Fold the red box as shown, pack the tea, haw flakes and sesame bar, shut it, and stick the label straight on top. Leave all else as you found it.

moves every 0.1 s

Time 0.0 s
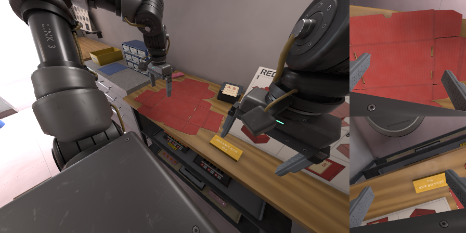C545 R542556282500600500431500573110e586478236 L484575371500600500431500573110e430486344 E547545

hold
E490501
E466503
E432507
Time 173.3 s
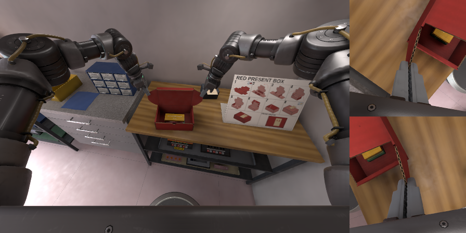C550 R539608383474596513535497593002e593525325 L462607386526596512532503405002e411532326 E500550

R493501485504531503500 L506502484504469497500
R491502485504531503500 L507503485504469497500
R490502486504531503500 L508503486504469497500
R489503487504531503500 L510503486504468496500
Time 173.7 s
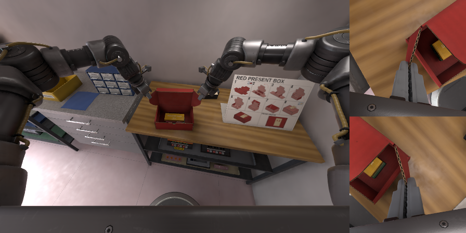C550 R536608377480594529572493570002e598527323 L465608379521594529569507428002e402535323 E500550

R489503488504531504500e489500504 L511503487504469496500
R488503489504531504500 L512503489504469496500e514500505
R488503491504531504500 L512503490504469495500e519491505
R487503492504530505500 L512503491504469495500e527484506
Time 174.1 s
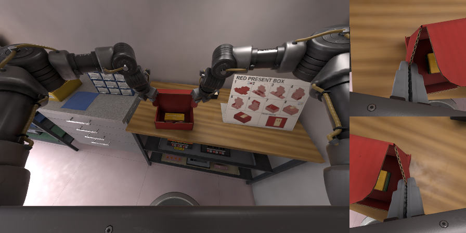C550 R532609373489591540592494538002e592527325 L469609375512591540591506458002e407535325 E500550

R487503493504530505500 L512503493503470495500e532483506
R488503495503528505500e468498506 L512503495503472495500e533481505
R489503496504524505500e468492504 L510504496504476495500e532480502
R494505494508515503500e476492502 L505505494508484496500e523483500
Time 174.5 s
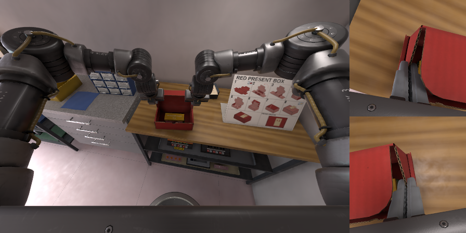C550 R526611371502588548600500496002e579526328 L474610372500588548600500500002e420528327 E500550

R498508491512507501500e481494501 L501509491512493498500
R501511489515502500500e481497501 L498511488515498499500
R502513488516500500500e478502502 L497513487517500500500
R502514487517498499500e474511504 L497515488517502501500
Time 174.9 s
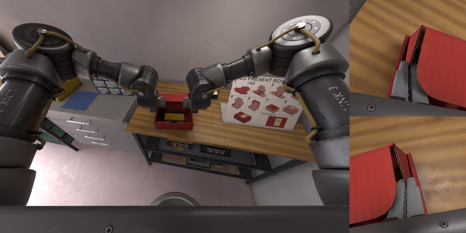C550 R526614367503576565600503492002e571524328 L475614368499576565600497505002e424528328 E500550

R503515488517498498500e463512503 L497515489517502502500e527511505
R503515490516498498500e451510501 L497515490516502502500e538507503
R503514492514498498500e446510497 L497513492514502502500e545506502
R502508494509499499500e463508497 L498508495508501501500e531505501
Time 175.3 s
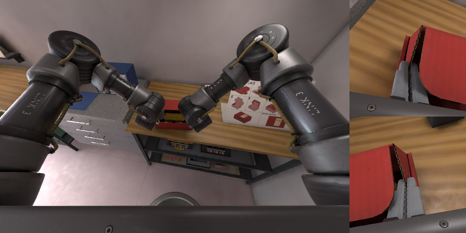C550 R526619363502562579600502496002e554529328 L474619365501562579600498500002e437532329 E500550

Re483504498 L499503498503500500500e514504501
Le502500500
R502501500500500500500
hold
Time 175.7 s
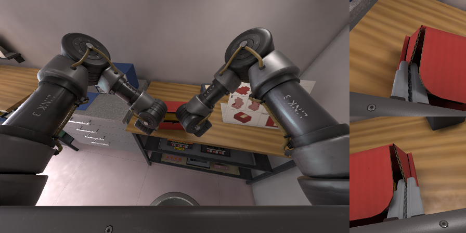C550 R526621362502557582600501497002e550530328 L474621364502557582600499499002e441533329 E500550

hold
hold
R501501500500501501518
hold
hold
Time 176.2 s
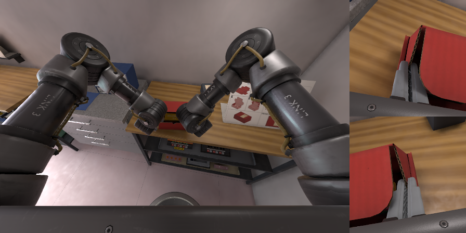C550 R526621363502558582600501497010e550530328 L474621364501558582600499499002e441533329 E500550

hold
hold
L500500500
R499495491500497500500e493491497
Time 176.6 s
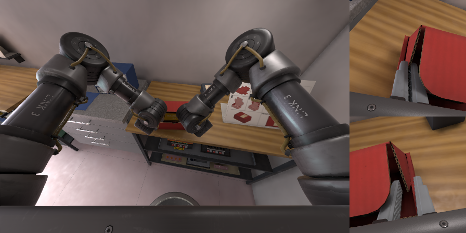C550 R526621363502557582600501497020e550530328 L474621364501558581600499500002e440532329 E500550

R498487477499490499500e489476493
R507484472498486499500e501475493
R523490479499488499503e535488503
R537498488499491500500e570504508
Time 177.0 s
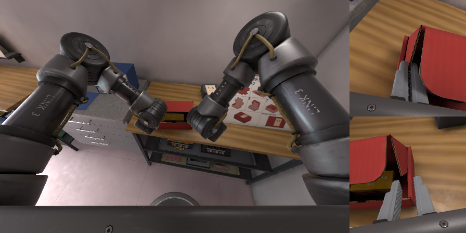C550 R532616354489559580599500513020e553523327 L474621364501558582600499500002e441533330 E500550

R534498496497494501500e601508503
R514487504491498503495
R493474510486500505500
R478468513482501506493
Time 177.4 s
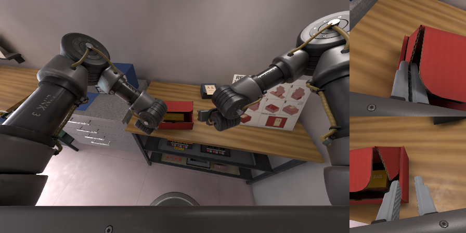C550 R536612355485566573599505515022e587522325 L473621364501558582600499500002e440533329 E500550

R467469516478502508500
R459472521474503509494
R454479523473502509500
R450485524473502509500
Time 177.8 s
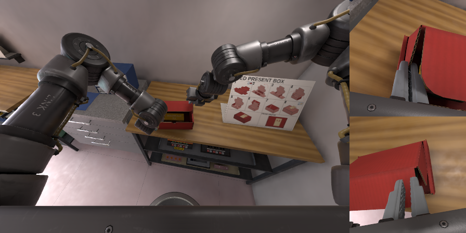C550 R520600364478587545597521507010e591514322 L473621364501558582600499500002e440533329 E500550

R447491522473503509500e461505511
R452497518476503508500e460509511
R471507509486502505500
R491516502495501502503
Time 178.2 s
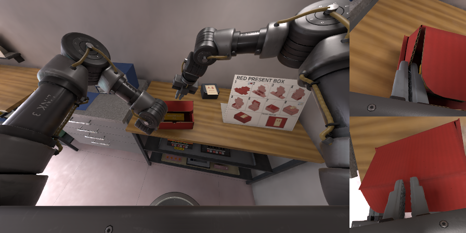C550 R505601369471593521595530496010e578517326 L474621364501558582600499500002e441533329 E500550

R502515498500500501500
R502509498 L501500500500500500518
R501503499501500500497
hold
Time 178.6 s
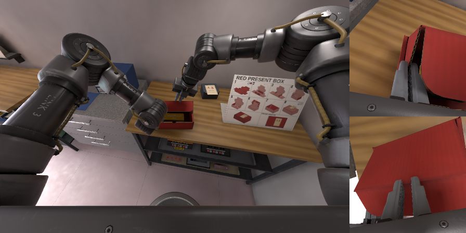C550 R504603369470593522595531497013e577520327 L473621364501558582600499500003e441533329 E500550

R501503499 L500500500500500499500
hold
hold
L499496495500503500500
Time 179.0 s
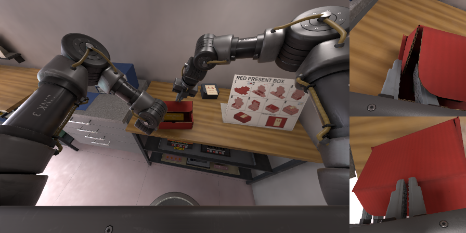C550 R505604369471593522595531497006e578520327 L474621364501558582600499500020e440533329 E500550

L498488483499512501500
L492484475498518501500
L480489480498515500503
L470496490499510500500
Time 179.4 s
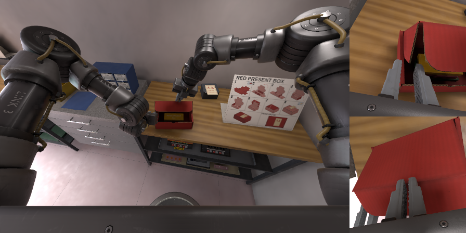C550 R505604369471593522595531497006e577520327 L469616357516559579598499481020e423529328 E500550

L467501496500507500500
R500503498 L471500505495505499500
R500507494 L483500520483502497495
R500511490 L495498534473500495500e480480486
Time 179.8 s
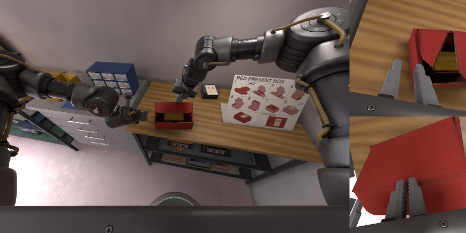C550 R505605368471593522595530497006e579521327 L460617361521569569597494476018e391536318 E500550

R501513489 L501499539468498494493e503476497
R502512491 L501499540467498494492
R501507495 L499499537467498494500
L499497535468498495500
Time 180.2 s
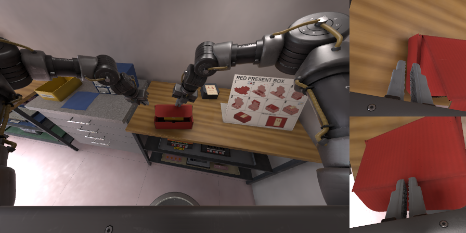C550 R504608364471593522595531497006e579522327 L459616376526591533596477486010e394529318 E500550

L500497530471498495500
L501497528474498496500e553503520
L500498519483498497500e542502514
L501497510493499499503
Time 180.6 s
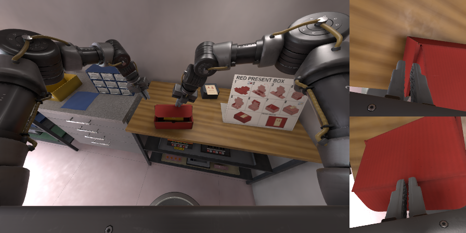C550 R504608364471593522595531497005e578522327 L459615386531595506595470496010e411530325 E500550

L499499502499500500503
L499499500500500500503
L499500500500500500495
hold
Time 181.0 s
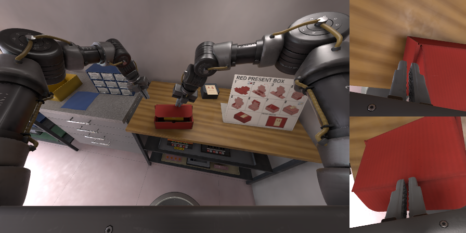C550 R504608364471593522595531497006e579522327 L459615386531595505595470496006e413530326 E500550

hold
hold
L520501500500499500500
L540502499
L553502498500499500500
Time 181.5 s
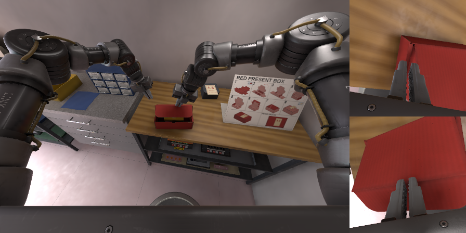C550 R505608364471593522595530497006e579522327 L464615386531595506595469496006e418530327 E500550

L552502499500498500500
L550505499500498499500
L549507499500498499500
L550510500
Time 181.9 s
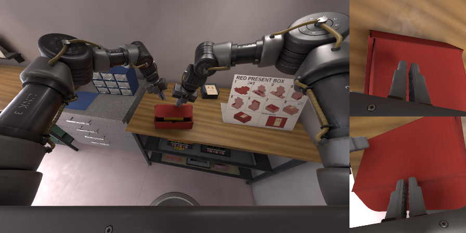C550 R504608364471593522595531497006e579522327 L486617386531595506595469499006e432533329 E500550

L546513500501498500500
L530516500
L512517500
L500513501
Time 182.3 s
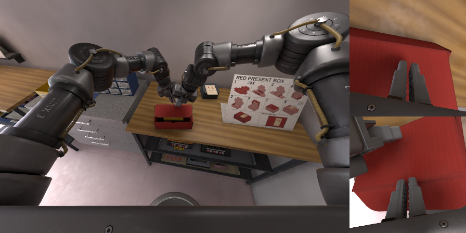C550 R504608364470593522595531497006e578522327 L499623386531595507595469500006e443539330 E500550

L499509500
R501496500
R499491498503500499500e498489497 L500502500
R494496485516503495500e483480496
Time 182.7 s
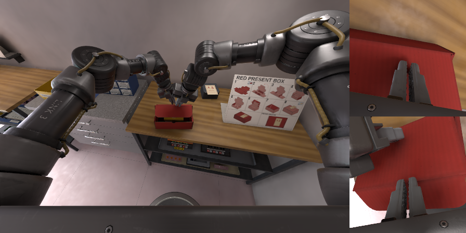C550 R504606364471593523595530497006e579521327 L499625386531595507595469500006e443540330 E500550

R489504470531506490500e452477496
R487509464535506490500
R490511475522503495500
R496516488
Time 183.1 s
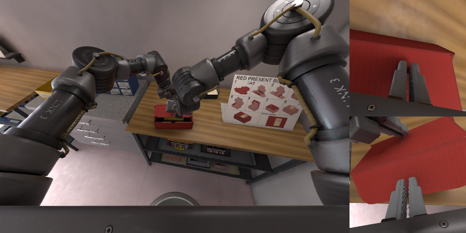C550 R501609353483580558598521500006e559515326 L499625386531595508595469500006e444540330 E500550

R502517499501500500500
R503515503
R501513505
R500513504
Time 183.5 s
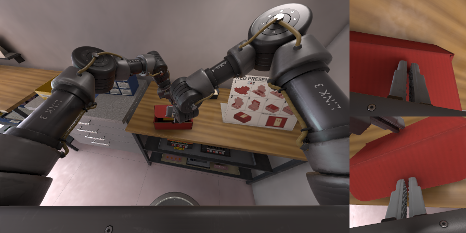C550 R500615352483579559598521500006e557520327 L499625385531595507595469500006e443540330 E500550

R499513505 L500501498
R500513505
R500513507500500500500 L500501499
R500511508 L500501499
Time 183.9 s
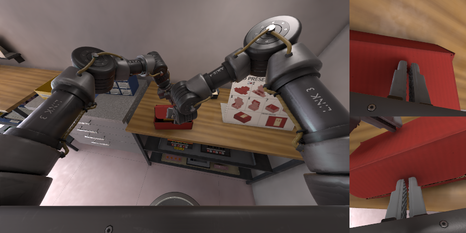C550 R501620354483579559598521500006e558525328 L499625385531595508595469500006e443540330 E500550

R500511509
R500509508
R500505506
hold
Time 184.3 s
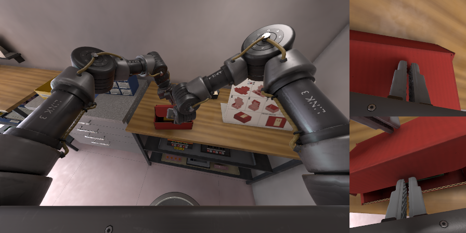C550 R501624357483579559598520500006e558528329 L499625385531595508595469500006e442540330 E500550

hold
R499504499500499500500 L500503498
R499509497 L500504497499499500500
R499514496500499500500e496507501 L500506496
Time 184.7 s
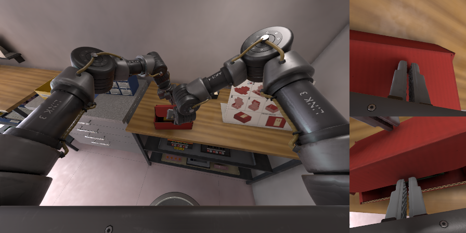C550 R500625357483579558598520501006e559530329 L499626385531595508595469500006e442541330 E500550

R499514496e495508501 L500507496499499500500
R500511495 L500508496
R500507495 L500508496
R501503495 L500508496
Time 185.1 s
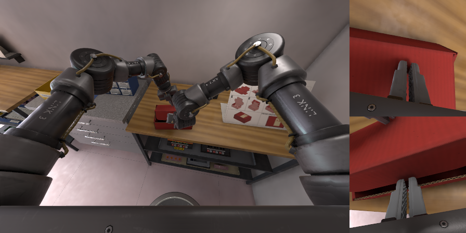C550 R500630355482579558598521502006e557533330 L499627384531595508595469501006e441541330 E500550

R501500494 L500508497
R502492487 L500510497
R504484483501499499506 L500511497
R514481492502493493500 L500512498
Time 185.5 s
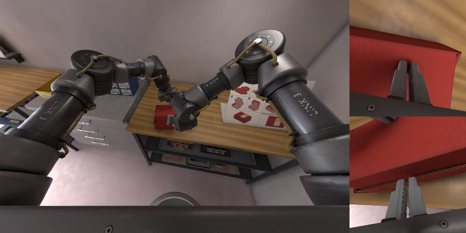C550 R501628351482579559598520502006e556530329 L499629383531595508595469502006e441543330 E500550

R525483507503488486511 L500509498
R532486519504485482500 L500498497
R533489523505484481506 L500487491
R532492525505484481500e521487497 L500478467
